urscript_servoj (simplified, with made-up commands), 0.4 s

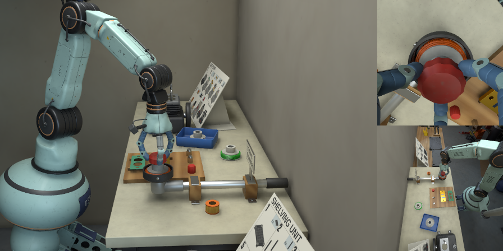R joints 33 2 112 7 58 -142, 327 -209 140, -1 0 -100, -25 97 0, 46, tips 0 -30 145, 29 15 146, -26 16 146. Torso joints 143. Base. Camera 452 -1462 673, -2 95 -32, 100 2 -1
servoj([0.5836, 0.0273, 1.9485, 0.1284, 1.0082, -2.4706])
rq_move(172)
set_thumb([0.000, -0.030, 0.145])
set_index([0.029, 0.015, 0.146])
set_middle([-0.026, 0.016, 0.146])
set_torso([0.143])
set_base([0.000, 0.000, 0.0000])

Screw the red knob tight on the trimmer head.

servoj([0.5851, 0.0245, 1.9501, 0.1304, 1.0068, -1.5822])
rq_move(199)
set_thumb([0.000, 0.000, 0.130])
set_index([-0.011, -0.006, 0.120])
set_middle([0.010, -0.007, 0.120])
